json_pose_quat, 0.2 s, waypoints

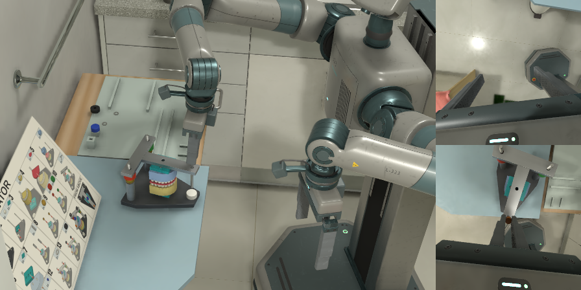R 537 95 159, 8 -4 -100, -36 -93 0, 14. L 355 487 254, 0 0 -100, 0 -100 0, 128. Base. Camera 757 1380 1319, -16 -74 -65, -98 19 3
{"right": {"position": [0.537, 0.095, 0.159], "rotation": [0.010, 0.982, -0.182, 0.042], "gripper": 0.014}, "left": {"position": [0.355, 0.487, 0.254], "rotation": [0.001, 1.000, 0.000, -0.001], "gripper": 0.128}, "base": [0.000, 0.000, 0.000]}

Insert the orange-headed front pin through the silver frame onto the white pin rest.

{"right": {"position": [0.538, 0.095, 0.141], "rotation": [0.009, 0.982, -0.182, 0.042], "gripper": 0.000}, "base": [0.000, 0.000, 0.001]}
